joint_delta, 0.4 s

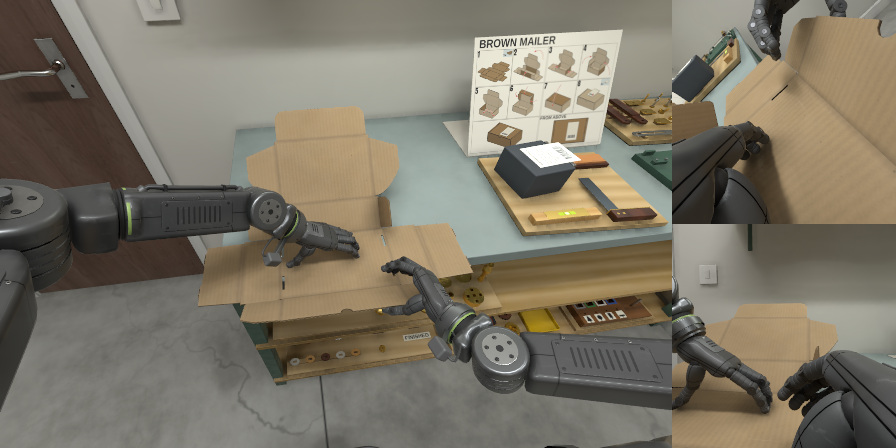R joints 25 72 -77 136 131 44 -33, 393 -141 51, 43 66 -61, 89 -21 40, 58, tips 10 1 104, 18 72 105, 3 72 105, -11 73 102, -23 74 92. L joints 86 20 -114 83 116 -30 -42, 498 -35 -2, 1 -2 -100, -6 100 -2, 81, tips 12 31 89, 18 -110 89, 3 -110 91, -11 -111 88, -26 -106 69. Torso joints 676. Base. Head -8 49. Camera 126 -11 544, 65 -9 -75, -13 -99 0

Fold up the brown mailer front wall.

R715500417507841482421468t503525498i500488499m500494499r500494500l500494500 L487493502483505490485500t496495504i500500500m500506505r500501501l500500500 B500500500
